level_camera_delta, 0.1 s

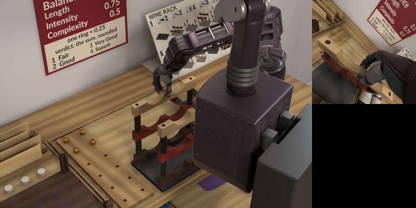R 22 940 1296, 12 98 -14, -63 18 76, 22, tips 12 21 104, 20 56 105, 6 56 105, -9 36 47, -18 35 43. Base. Camera 1209, 0 61 79, 100 1 0

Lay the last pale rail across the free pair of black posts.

R498483501500500500511t500495500i500506500m500506500r500499503l500499503
